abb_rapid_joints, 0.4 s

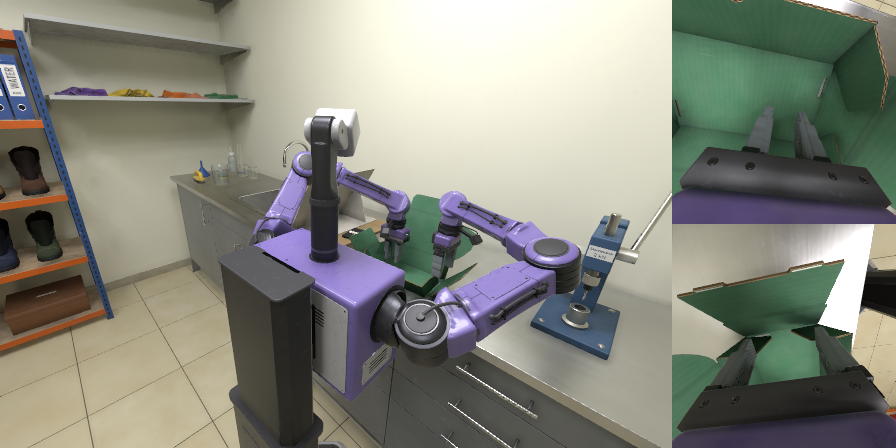R joints 116 34 77 97 -31 -111 7, 482 -107 91, -3 0 -100, -100 0 3, 82. L joints 138 18 45 97 -21 -78 73, 490 86 54, 0 0 -100, -1 100 0, 31. Torso joints 675. Base. Camera -376 -427 579, 68 63 -37, 68 -73 2
T_ROB_R: MoveAbsJ [116.3,34.2,77.5,97.4,-30.9,-110.9,6.7], vmax, fine, tool0;
T_ROB_R: g_MoveTo 81.6;
T_ROB_L: MoveAbsJ [138.2,17.7,44.7,97.3,-21.3,-78.5,72.8], vmax, fine, tool0;
T_ROB_L: g_MoveTo 31.3;
Set_torso [674.5];
Set_base [0.0,0.0,0.0];

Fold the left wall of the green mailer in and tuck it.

T_ROB_R: MoveAbsJ [115.3,34.0,77.1,97.8,-32.3,-109.9,6.7], vmax, fine, tool0;
T_ROB_R: g_MoveTo 82.7;
T_ROB_L: MoveAbsJ [146.6,29.0,43.5,96.8,-14.3,-90.7,68.8], vmax, fine, tool0;
T_ROB_L: g_MoveTo 17.8;
